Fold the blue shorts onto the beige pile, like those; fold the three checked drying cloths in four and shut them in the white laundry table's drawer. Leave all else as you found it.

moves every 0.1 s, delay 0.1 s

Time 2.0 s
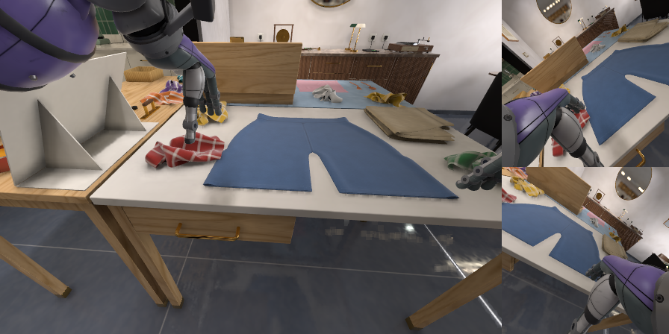C536 R584551297500600500520500598096t515488623i521606624m504606625r487607622e621541222 L477534334500600500480500402096t515512623i521394624m504394625r488393622e405517294 E511537

hold
R500498500 L500498500
R500492500e499496502 L500491499e505503504
R500483499e498491503 L500483499e508502506
R500477499e497486504 L500477499e509497505
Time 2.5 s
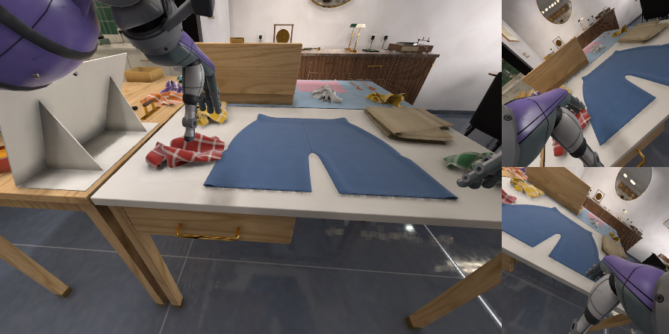C536 R584550297500600500520500598096t515488623i521606624m504606625r487607622e621542223 L478533334500600500480500402096t515512623i521394624m504394625r488393622e406519295 E511537

R500472500e496484506 L500472500501500500500e510491504
R500473500e497482505 L500473500e509488503
R500475500501500500500e497481503 L500476500e507486502
R500480500e498483501 L500480500e506487501
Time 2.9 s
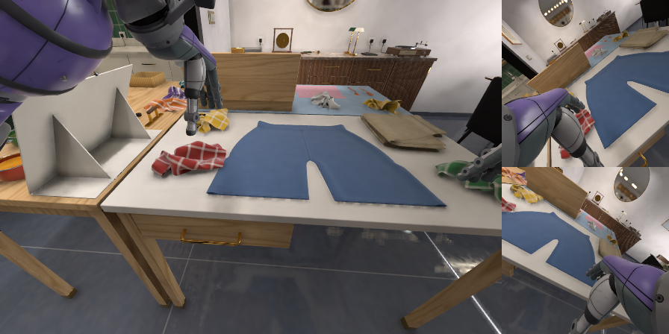C536 R585549299500600500520500598096t515488623i521606624m504606625r487607622e620545228 L478532337500600501480501402096t515512623i521394624m504394625r488393622e410525299 E511537

R500482500e498484501 L500482500e505488501
R500482500e498484502 L500482501e505488501
R500484500e498485502 L500484501e504489500
R500485501e498487502 L500486500e504490500
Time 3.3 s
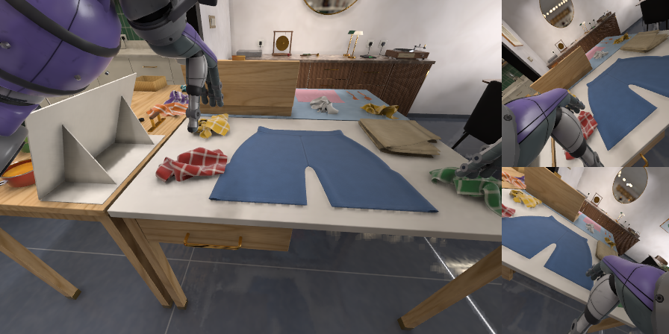C536 R585548301500600501520499598096t515488623i521606624m504606625r487607622e620544230 L478531339500600501480501402096t515512623i521394624m504394625r487393622e413527301 E511537

R500484501e498486502 L500484500e506490500
R500483500e498485502 L501483500e507490501
R500485500e498486502 L501484500e508492501
R500488500499500500500e498488500 L500489500499500500500e507495501
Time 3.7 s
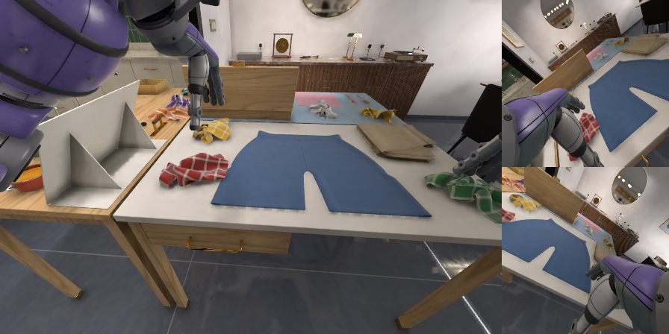C536 R585548302500600501520499598096t515488623i521606624m504606625r487607622e619546232 L479531340500600501480501402096t515512623i521394624m504394625r488393622e415530303 E511537

Re498491498 L500495501e505500500
Le502503500
L500501500
R500500500
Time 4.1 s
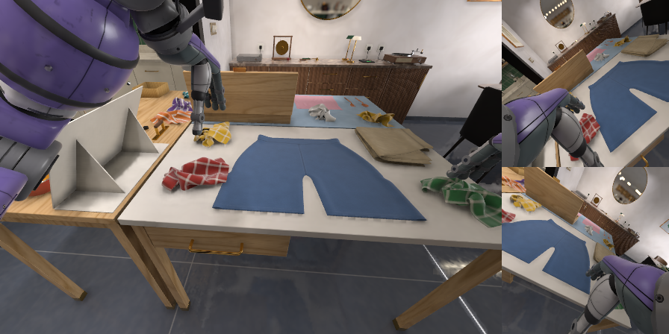C536 R585551303500600500520500598096t515488623i521606624m504606625r487607622e619547232 L479534341501600500480500402096t515512623i521394624m504394625r487393622e417534304 E511537

hold
hold
B505502497
B514505492
B526509486
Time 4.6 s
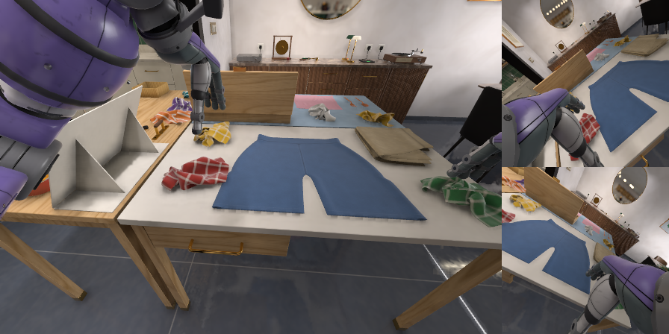C536 R585550303500600500520500598096t515488623i521606624m504606625r487607622e619547233 L479534341500600500480500402096t515512623i521394624m504394625r488393622e417534305 E511537

B538513481
B547517476
B554519472
B561521468
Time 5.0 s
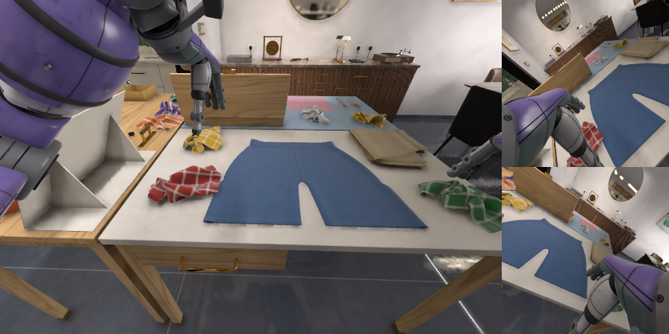C536 R585550303500600500520500598096t515488623i521606624m504606625r487607622e619547233 L479534341500600500480500402096t515512623i521394624m504394625r487393622e417534304 E511537

B563521467
B564521466
B565521466
B562521468
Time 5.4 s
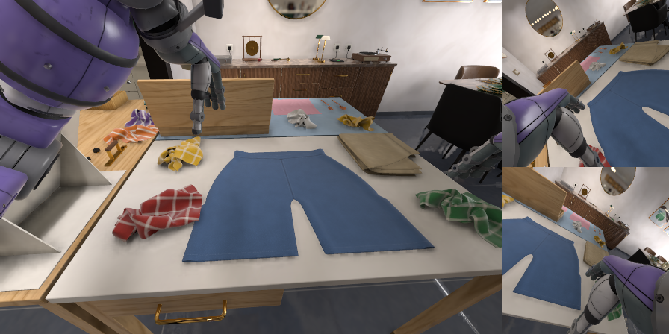C536 R585550303500600500520500598096t515488623i521606624m504606625r487607622e619547233 L479534341500600500480500402096t515512623i521394624m504394625r488393622e418534304 E511537

B555519471
B548517474
B539513479
B528510485
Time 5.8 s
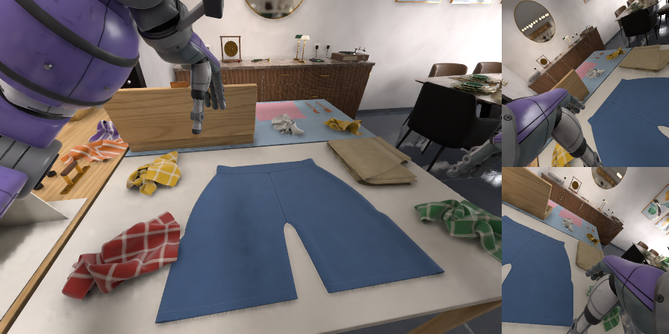C536 R585550303500600500520500598096t515488623i521606624m504606625r487607622e619547232 L479534341500600500480500402096t515512623i521394624m504394625r488393622e418534304 E511537

B517506491
hold
hold
hold
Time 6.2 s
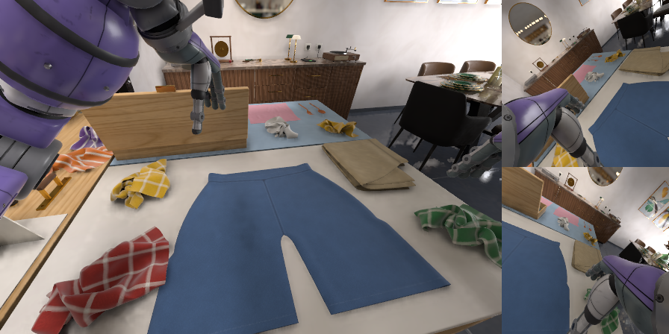C536 R585550303500600500520500598096t515488623i521606624m504606625r487607622e619547232 L479534341500600500480500402096t515512623i521394624m504394625r487393622e418534303 E511537

hold
hold
hold
hold
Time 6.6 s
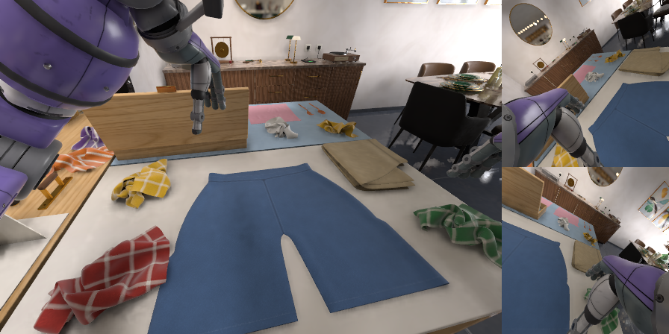C536 R585550303500600500520500598096t515488623i521606624m504606625r487607622e619547233 L479534341500600500480500402096t515512623i521394624m504394625r488393622e417534304 E511537

hold
E497511
E492533
E487555
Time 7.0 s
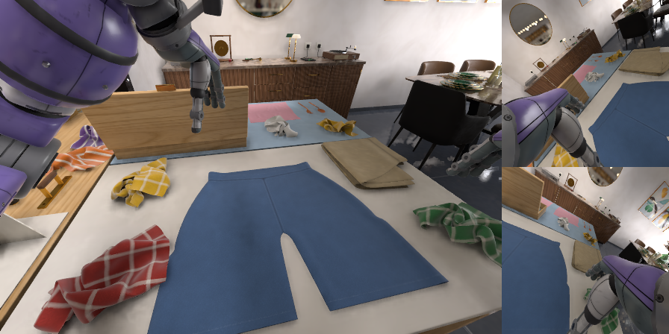C537 R585550304500600500519500598096t515488623i521606624m504606625r487607622e619547233 L478533341500600500481500402096t515512623i521394624m504394625r488393622e417533304 E511538

E486562
E490547
hold
hold
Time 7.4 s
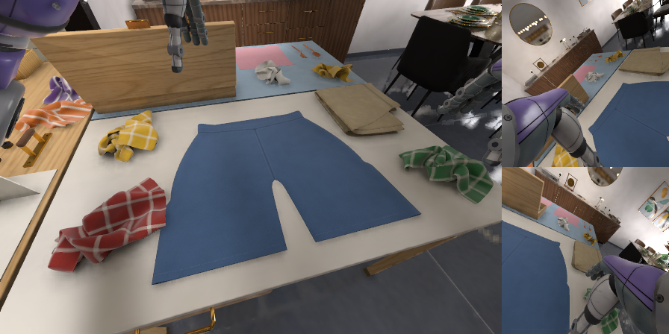C550 R581546311500600500514500599096t515488623i521606624m504606625r487607622e618543242 L473529343500600500486500401096t515512623i521394624m504394625r488393622e413529302 E508551

hold
hold
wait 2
R495502502500498500500 L499503503500501500500
R488505503500496500500e499498503 L497506506500503501500e492499496
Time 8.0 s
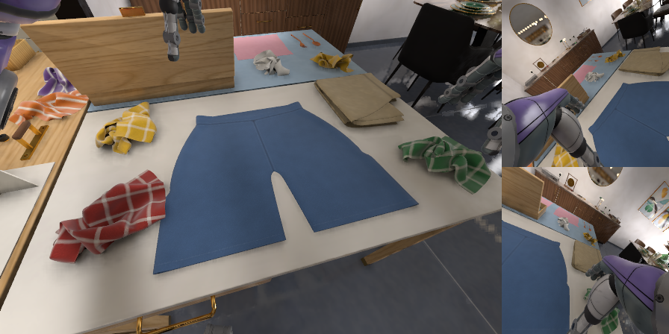C552 R581545312500600500514500599096t515488623i521606624m504606625r487607622e618542243 L472529343500600500486500401096t515512623i521394624m504394625r487393622e413529302 E508552

R481509505500493500500e499498504 L494510510500505501500e487497493
R475511506500490500500t500502501i500498501m500497500r500498500e497502509 L492512512501507501500t500498501i500502501m500503500r500503500e485497490
R469514507500487500500t500505502i500497501m500498500 L491516515501508502500t500495501i500503501m500502500e487505492
R464516508500486500500t500502501i500498501 L490519518501509502500t500498501i500502501m500502500r500502500e488508492
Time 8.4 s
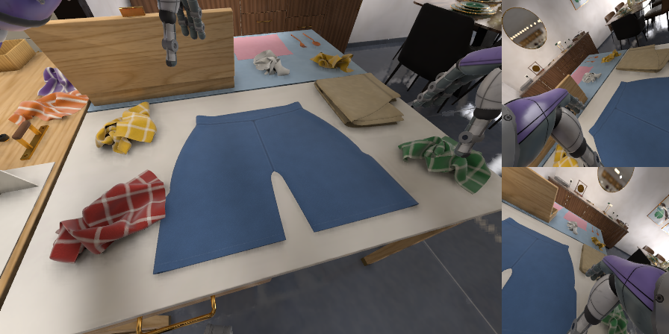C552 R572549314500600500502500600096t515489623i521605625m504605625r487606622e618542246 L470533347499600501478500402096t515511623i521395625m504395625r488395622e409528300 E508552

R462517508500485500500m500499500r500499500 L489521519500510502500
R461516506500485500500t500501500i500498500m500497500r500498500 L489520518500510502500t500499500i500502500m500503500r500502500
R461517504500485500500t500504501m500499500r500497500 L490520518501510502500t500495501m500501500
R461517503500485501500t500511502i500496501m500497500r500496500 L491520518502510502500t500489502i500503501m500502500r500504500
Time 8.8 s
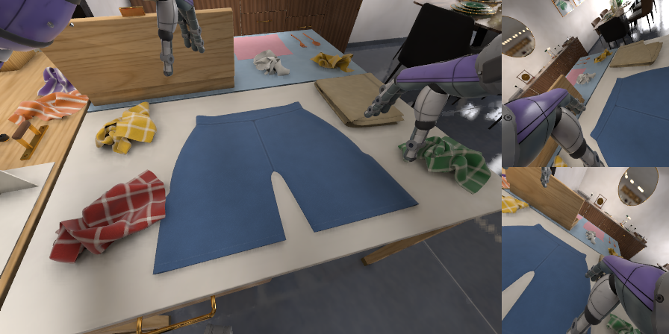C552 R556556317501600500481500598095t515492624i521600626m504603625r488603622e612548254 L465541355495600501465499406095t515508624i521400626m504397625r488397622e405532297 E508552

R461517502500485501500t500502500i500501499m500497500 L491521517501509501500t500499500i500499499m500503500
R462516501500485500500t500506501 L491520516501509501500t500494501
R461517500500485500500t500496499i500506498 L492521516501509501500t500504499i500496499
R462516499500485500500t500500499i500504498m500497500r500497500 L493520515501509501500t500500499i500497498m500504500r500503500
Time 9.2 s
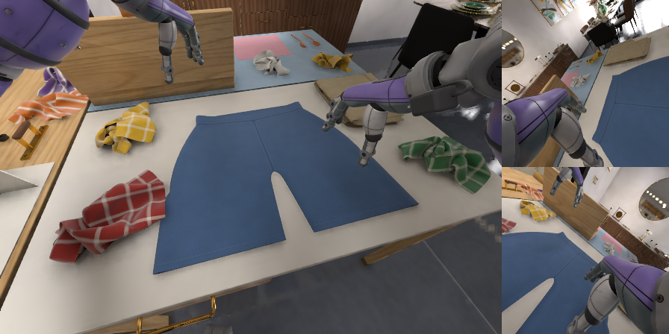C552 R540563317500600500460500592085t515498625i521596627m504600625r488600622e606554262 L461550362494600503452500412085t515502625i521404627m504400625r488400622e403536296 E508552

R462517497500485501500t500499499m500497500 L493520515501509501500
R462516495501485501500t500502499m500496500r500496500 L494520514501509501500t500498500i500501499m500504500r500504500
R462516494501485500500t500502500m500497500r500497500 L495521513501508501500i500504500
R461516493500485500500t500503500i500501498m500496500r500496500 L496521513501508501500t500494501i500503501m500502500r500503500
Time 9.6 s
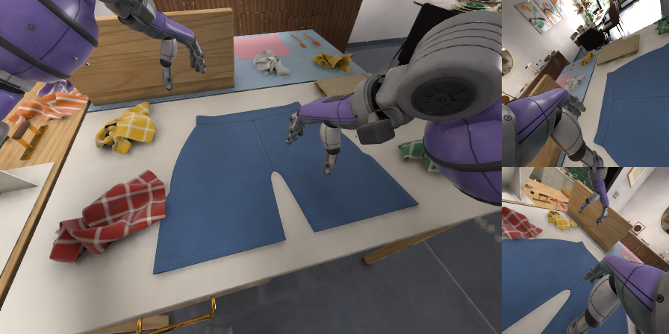C552 R524570316500600500442500581083t515498624i521595627m504596625r488597622e598559268 L459558368492600505441500419085t515502624i521401625m504404625r488403622e403539295 E508552

R461516492500485500500t500504501i500504499m500499500r500498500 L496521512501508501500t500498500i500502500m500502500
R462515490500485501500t500514501i501500500m500497500 L496521511501508500500t499497500i500504500m500504500r500504500
R463515488500485501500t500502500i500501499m500497500r500498500 L497520511501508500500i500503499
R463515487500485500500t500501499i500495499m500496500r500496500 L498520510501508500500t500497500i500504500m500504500r500504500
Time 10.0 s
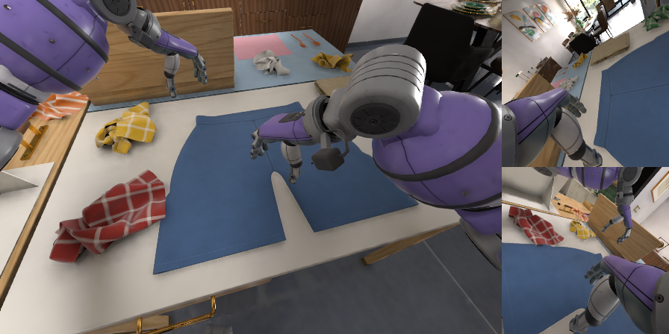C552 R509576312500600500425500567075t515506625i521598627m504593625r488594622e589564273 L457567373492599507432500427077t515499625i521406626m504407625r488407622e405543295 E508552

R463515486500486500500i500492499 L498520510501508501500t500498500i500501500m500501500
R463514485500486500500t500506500i500501500m500498500 L497520510500507500500t501488500i500506501m500504500r500503500
R464514483500486500500t500501500i500500499m500498500r500498500 L498519510500507500500t500498500i500504500m500503500
R465514481500486500500t500503500i500497499m500496500r500496500 L498520509500507500500t500494500i500504500r500503500
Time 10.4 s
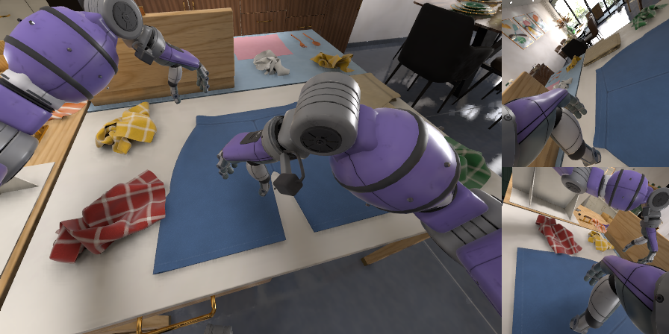C552 R493582306501600500413500550070t515507624i521594626m504590625r488590622e579568277 L456575377493599508425500434067t515492625i521411626m504411625r488411621e407546296 E508552

R466514480500486501500i500492499 L498519509501507500500t500485499i500510500m500507500
R466514479500486501500t500508500i500498501r500497500 L498519508501506500500t500499500i500502500m500504500r500504500
R467513478500487500500t501519498i500493501m500494499r500498500 L499518507501506500500t500497500i500503500
R467513477500487500500t500502500i500494500m500496500r500496500 L499519507500506501500t500506500m500501500r500504500
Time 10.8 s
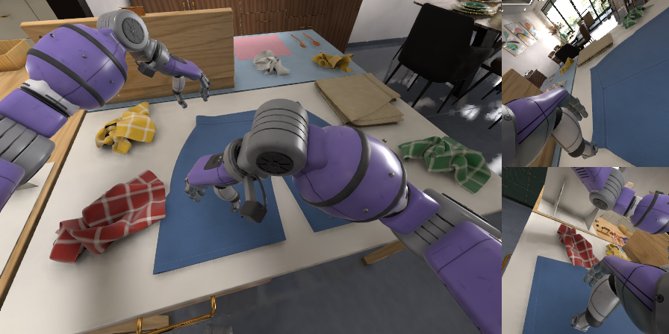C552 R479588298500600500405500532062t515511624i521589626m504586625r488586622e569572279 L455583381494599510418500442053t515485625i521417626m504416625r488414621e410548297 E508552

R467512476500487501500t500503500m500498500 L499518507500506501500
R468512475500487501500t499493501i500501500m500499501r500498500 L499517506500506500500t500500499i500502500m500503500r500502500
R470511474500488500500i500498500m500498500r500498500 L500517506501505500500t500497500m500501500r500502500
R471511474500488500500 L500517505501505500500t500489499i500505500m500502500
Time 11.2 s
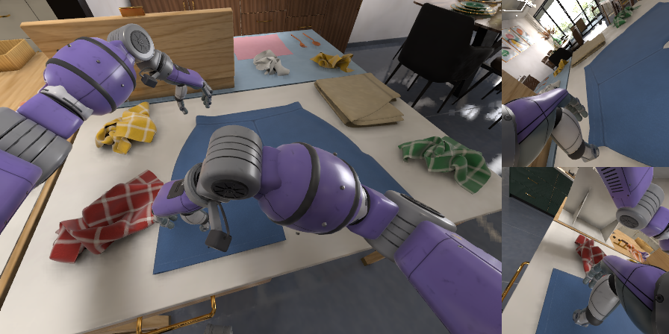C552 R465593288500600500401500513053t515515624i521584626m504583625r488583622e558575280 L455591384494599510414500450055t515488624i521418626m504418625r488417622e415550299 E508552

R473510476500489500500 L501515504500504500500t500498500i500501500
R478508479500491500500t500501500i500498500m500498500r500498500 L500512503500504500500i500502500m500503500r500502500
R483506483500493501500t500503500m500499500r500498500 L501510502r500502500
R489504489500496501500t501509499i500495500m500498500 L500507501500502500500
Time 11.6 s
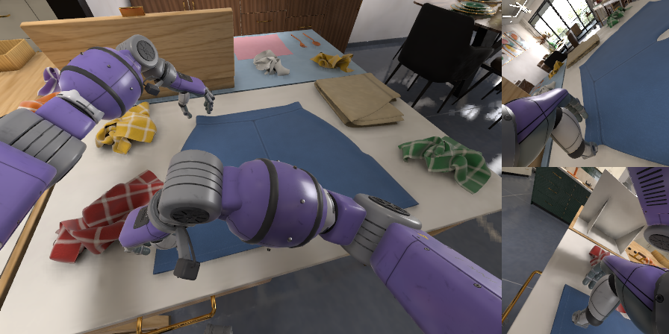C552 R455597278501600500400501499052t515514625i521580625m504580625r488581622e548576280 L455597385495599511411500455048t515484624i521420626m504420625r488419622e419552300 E508552

R494502494t500502500i500498500m500499500
R498501497500499500500t500499500
Ri500501500
R500500500t500497500
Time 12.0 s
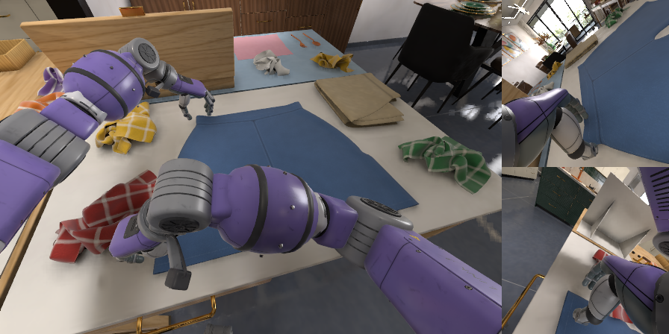C552 R453598276500600500400500496047t515517624i521578625m504579625r488580622e546577280 L455598385495599511410500456049t515485624i521421626m504421625r488420622e420552301 E508552

hold
R500501501 L500502501
R500504500 L500504501
R500507500 L501506501500501500500
R500509500500499500500 L501508501
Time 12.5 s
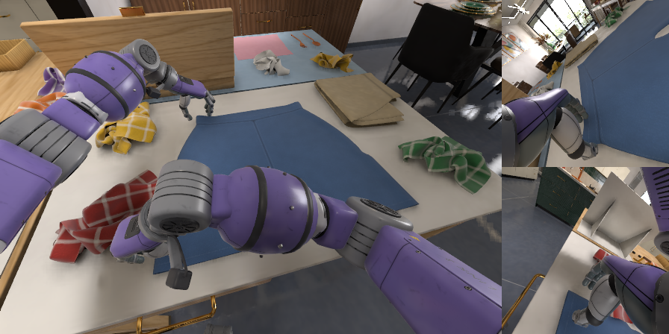C552 R453599276500600500400500496049t515515624i521578625m504579625r488580622e546577280 L455599386495599511410500456049t515485624i521421626m504421625r488420622e420552301 E508552

R500510500500498500500 L501511501499501500500
R500511500 L500512501499501500500
R500511500500499500500 L501511501499501500500
R500510500500499500500 L500510502500501500500
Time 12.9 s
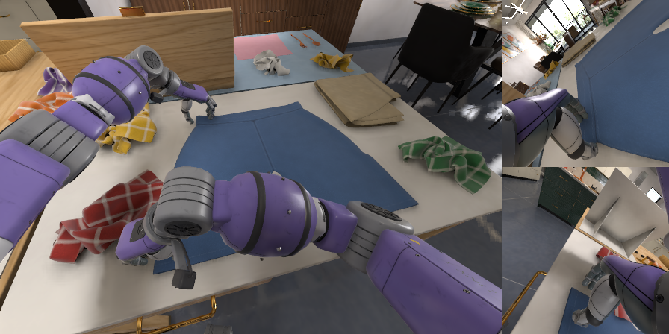C552 R453604276500600500400500494049t515515624i521578625m504579625r488580622e547579278 L456603386495599510409500458049t515485624i521421626m504421625r488420622e423553302 E508552

R499508500 L500507502500501500500
R499506500500499500500 L500505501
L500503500500501500500
Rt500501500
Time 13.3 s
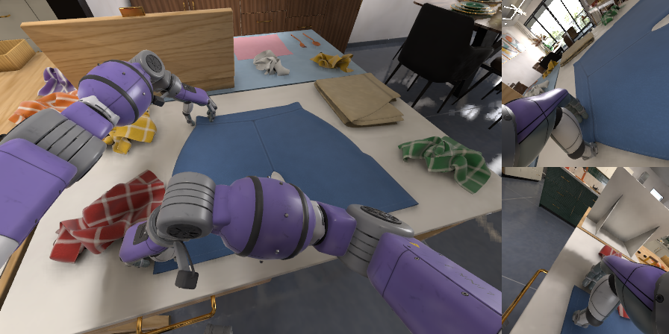C552 R452606276500600500400500492050t515514624i521578625m504579625r488580622e547580278 L456606387496599510409500459048t515485624i521422626m504421625r488420622e425553303 E508552

Li501499500
hold
Rt500502500 L500503500499500500500
R500502500500500498500 L499503499501500497500
R500503500500500496500t500504500i500498500m500498500r500497500 L499504499502500494500t500498500i500501500m500502500r500503500
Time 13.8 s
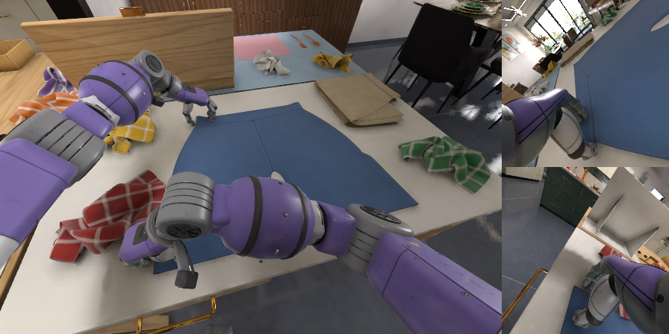C552 R453606276500600500400500492050t515514624i521578625m504579625r488580622e547580278 L456606387496599510409501459048t515485624i521422625m504421625r488420622e425553303 E508552

Rt500504500m500499500r500493500 L499503500502500495500t500495500i500503500m500501500r500507500
R502503501t501511499i500493500m500497500 Lt501488498i500507499m500503499
Rt502522496i500487498m500494499r500495500 L502504501t502476496i500513498m500506499r500505500
R504503501t502524494i500484497m500492498r500497500 L503504501t502473494i500514497m500508498r500503500
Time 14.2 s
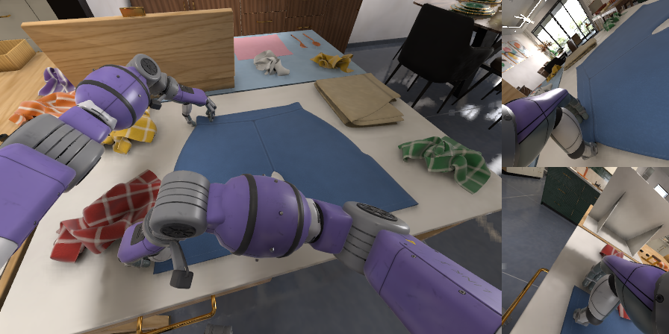C551 R453606276503600501400503492044t515518624i520577625m504577625r488575622e546579279 L456606387502599512409507459044t515483624i521425625m504423625r488426622e424555302 E508552

Rt502527491i500480495m500489497r500495500 Lt503469489i499519495m500512497r500504500
R503501500t501516494i500488497m500491498r500493500 L501501501i499517496m500511498r500506500
R502500500t500507498i500493499m500493500r500493500e502497503 Lt501490496i499511497r500507500
R502500500t500501501m500496501r500494500 L501501501t500497500i500508498r500507500
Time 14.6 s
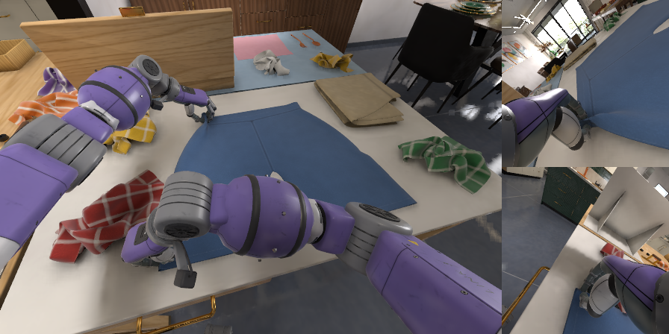C552 R454607276504600500400504492002t517545618i521560622m504565622r488568622e547579279 L457606387502599512409507459002t517454617i520439623m504435623r488432622e425555302 E508552

R502501500t500500501i500496500r500495500 L501501501t500499501i500507499m500503500r500506500
R502501500t500501501i500495499m500497500r500495500 L501501501t499500501m500503500
R502501501t500500501i500496500 L501502501t499500501m500503500r500503500
R502501501t500503500i500494499m500497500r500497500 L502502501t500495499i500509497m500505499r500503500
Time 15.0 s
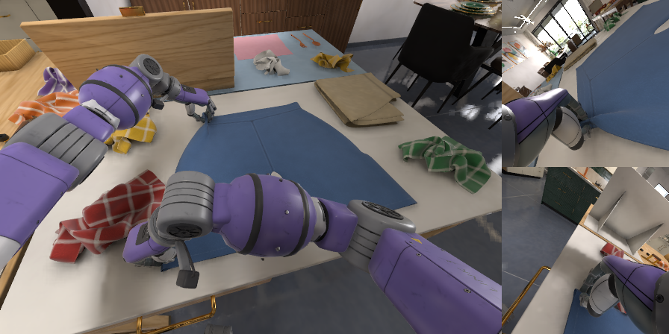C552 R454607276504600500400504492002t516544619i521559623m504563624r488562622e547578279 L457606387502599512409507459002t517455619i521439624m504437623r488438622e425555302 E508552

R502501501t501507498i500492498m500495500r500497500 L502502501t501490497i500511497m500506499
R503501501t501511496i499490497m500494499 L502502502t501485494i500513496m500507499
Rt502516493i499487495m500493498r500497500 L502502502t502480490i499517493m500508497r500502500
R503502501t503520491i499484494m500492497r500497500 L502502501t502478489i499518493m500509497r500502500
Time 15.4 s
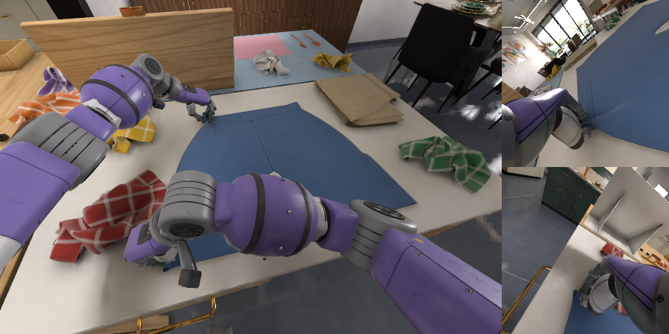C552 R455606276504600500400504492000t516544620i521558624m504560624r488559622e548578279 L458606388502599512409507459001t517456620i521441624m504439624r488441622e426554303 E508552

Rt503522489i499483493m500491497 L502502501t502477488i499519492m500509496r500503500
R502502501t504523488i499482492m500490496r500498500 L502503501
R503502501t504524487i499480492m501489496r500497500 L503503501t502477488i498520492m501509497
R503502501 Lr500501500
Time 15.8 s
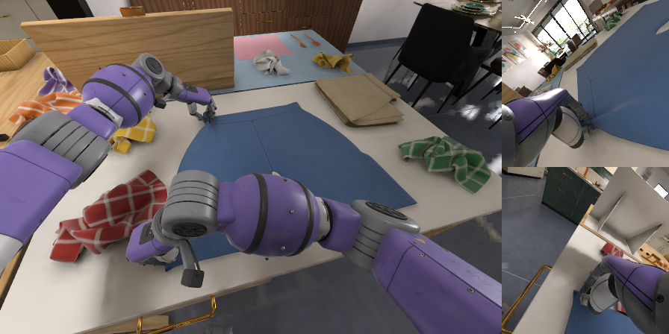C552 R456606276504600500400504492000t515545621i519558624m503560625r488556622e549578279 L459606388502599513409507459000t518455620i522441625m504441624r488444622e427554303 E508552

Rt505524487m501490496 L502503501t502476488m501509497r500501500
Rt505525486i504479491m500490495r500498499 Lt503476487i500522491m500509496r500502500
Rm500489495r500498499 Lt503475487m500509496
Rm501489495 Lm500510496
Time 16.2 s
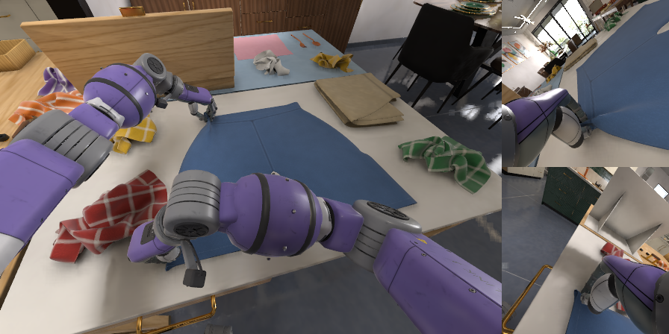C551 R456606276504600500400504492000t514546620i516557625m504558625r488554622e549578279 L459606388502599513409507459000t517455621i520440625m504442624r488445622e427554303 E508552

Rr500498500 Lr500501500
R501502501 Lt502474486i497522490
R502499501t505525486 L501500499i497523490m501510495r500501500
R503494501500500500500 L502496500500501501500e497495501
R504488502500500501500i503480491 L503491501500501502500
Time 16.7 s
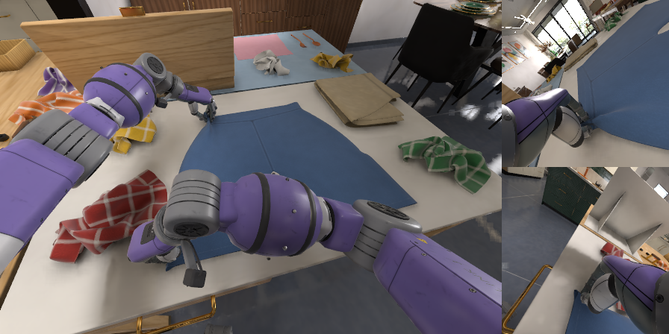C552 R457606276504600500400504492000t515548620i516555624m504557625r488552622e549578279 L460606388502599512409507459000t517455621i521440625m504443625r488447622e427554303 E508552

R505482502500499503500t505521488r500499500 L504486501500502502500t503477488i503522491m501508496
R508477502500499503500 L506484501500502503500t502484493i504518494m500506498
R510475503500498503500i498479490m500493497 L507483501500502503500t500492497i503514496m500503499r500501500
R513474504499498503500t499489506i499499501m500502503r500498500 L508482501501502503500t498492497m500504499
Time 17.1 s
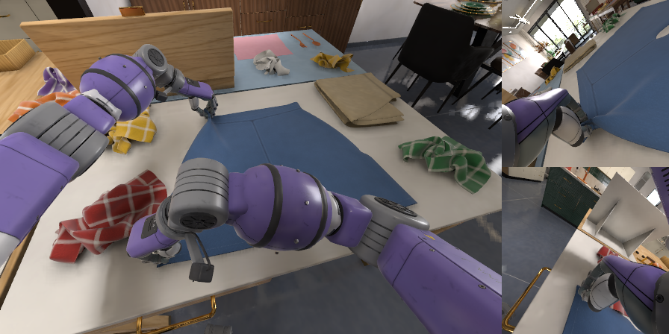C552 R459599277501600501400501491000t516551619i522555625m504552623r488551622e552576280 L461601388499599512408504462000t519455621i521440626m504444624r488447622e427551304 E508552

R515476504499498503500t499492506i498496501m500500503r500496500 L507485501501502503500t498491497r500502500
R516476504i498495500m500499502r500501500 L507486501501502503500
R517477505500498502500t501509496i498489495m500496498r500502500 L508486501500502503500
R517481505499498502500t501514494i499488495m500495497 L507489501500502503500t498490496
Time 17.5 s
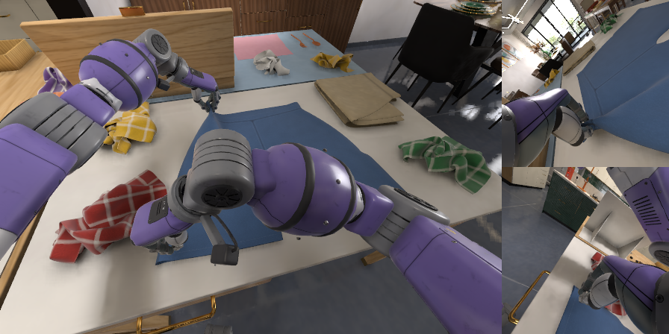C552 R465589278497600500401497489000t515544624i521554627m504552626r488548622e557572282 L464594389496599514407501464000t519456622i521441626m504444625r488449622e427548305 E508552

R511489503t501508497i500493497m500497499r500501500
Rt501502500i500495499m500499500
R499500500500500500500i500496499
Rt500502499
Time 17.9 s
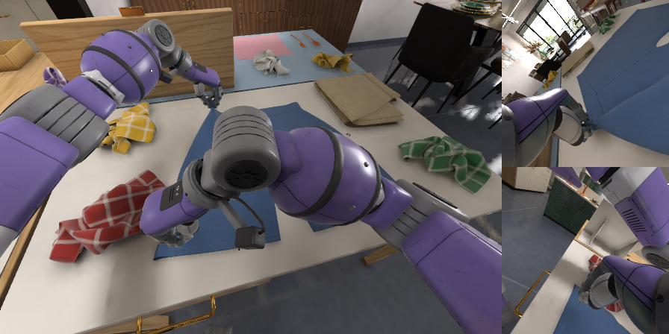C552 R469584279495600499401495487000t515545624i522553626m504550625r488551622e560570283 L465591389493599514406498466000t519456622i521440626m504444625r488449622e429546306 E508552

Rt500502499
Ri499497499
R500500500t500503499i499497499
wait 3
R499500500
R497501501
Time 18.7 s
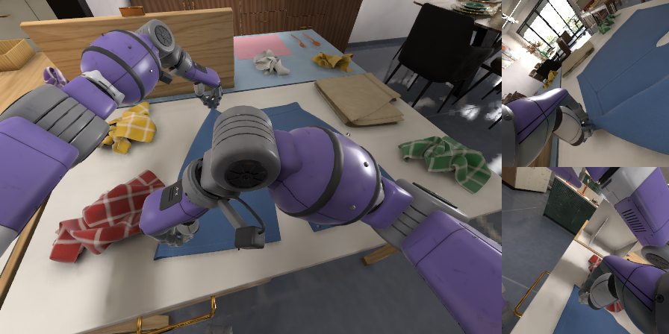C552 R469583280495600499401495487000t515544624i521553626m504550625r488551622e560570283 L465592389493599514406498466000t519456622i521440626m504444625r488449622e429546306 E508552

R496502501500501499500t500500499i500498499m500501500r500501500
R495502501t500497500i500500499m500502500r500502500
R493503502500501499500t500490500i500508500m500508500r500508500
R493504502500501499500t500495500i500503500m500504500r500504500
